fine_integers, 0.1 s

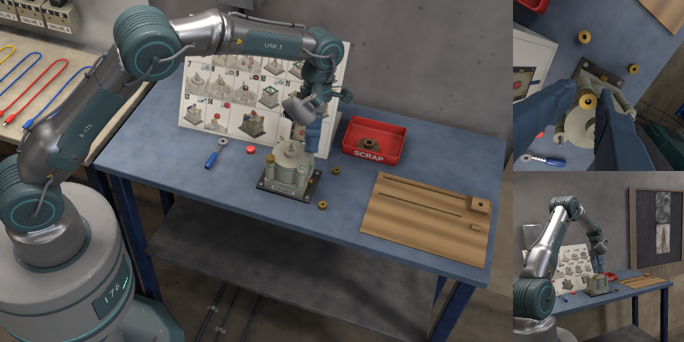R 522 397 114, 4 -20 -98, 23 -95 21, 28. Base. Camera 730 -508 1055, -24 62 -75, 94 35 -1
52176,39693,11437,29112,3516,289,2850,0,0,0

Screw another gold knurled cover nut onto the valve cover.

52200,39739,11187,29008,4269,409,2850,-4,4,-3
